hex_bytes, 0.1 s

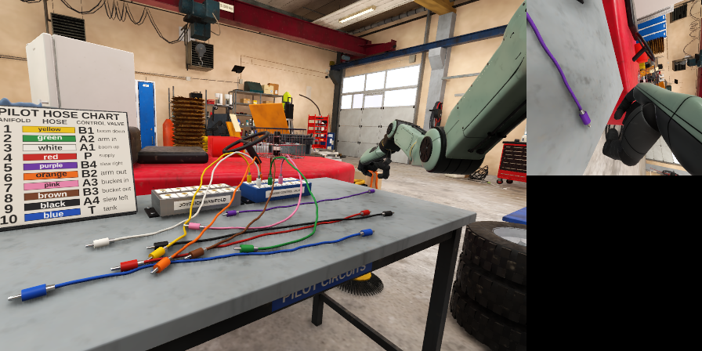R 479 184 1086, 45 79 42, -65 -3 76, 12, tips 22 35 129, 23 78 131, 8 53 90, -13 48 80. Camera 1100, 1 18 98, 100 -4 0

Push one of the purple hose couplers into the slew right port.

83E7FE81B82D79881DE60800800800800800800800800800800800800
